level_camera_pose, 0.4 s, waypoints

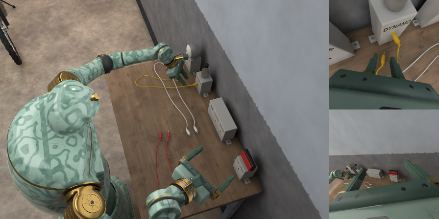R 145 792 331, 71 25 66, 67 4 -74, 110. L 109 1189 967, 56 81 -19, -32 1 -95, 34. Base. Camera 1226, 0 84 55, 100 0 0
R536698333571525566567504426110 L527797492556581481468501405034 B500500500

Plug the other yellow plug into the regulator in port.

L528800492
